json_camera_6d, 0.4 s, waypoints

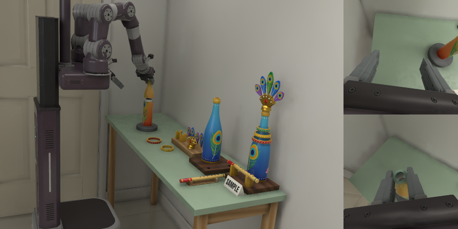R -128 -194 2139, 21 46 87, 94 15 -30, 26. L -327 -187 2326, 66 65 37, 27 25 -93, 82. Base. Camera 1356, 7 -96 -25
{"right": {"position": [-0.128, -0.194, 2.139], "rotation": [0.271, -0.876, 0.398, 0.940, 0.153, -0.305], "gripper": 0.026}, "left": {"position": [-0.327, -0.187, 2.326], "rotation": [0.700, -0.714, 0.010, 0.272, 0.253, -0.928], "gripper": 0.082}, "base": [0.000, 0.000, 0.000]}

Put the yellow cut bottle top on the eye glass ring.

{"right": {"position": [-0.128, -0.184, 2.142], "rotation": [0.271, -0.877, 0.396, 0.939, 0.152, -0.307], "gripper": 0.001}, "left": {"position": [-0.327, -0.187, 2.326], "rotation": [0.700, -0.714, 0.008, 0.270, 0.254, -0.929], "gripper": 0.082}, "base": [0.000, 0.000, 0.000]}
